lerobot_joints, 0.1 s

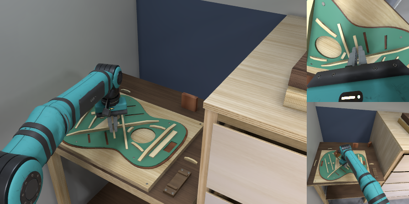R joints 1 -2 103 0 79 -25, 631 -10 46, 0 -1 -100, -41 91 0, 6. Camera -284 -397 822, 80 20 -56, 23 -97 -2
{"j1.pos": 0.9, "j2.pos": -2.4, "j3.pos": 103.3, "j4.pos": -0.3, "j5.pos": 79.0, "j6.pos": -25.2, "grip.pos": 5}

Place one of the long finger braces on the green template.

{"j1.pos": -1.9, "j2.pos": -3.0, "j3.pos": 105.5, "j4.pos": 0.1, "j5.pos": 77.3, "j6.pos": -24.9, "grip.pos": 0}
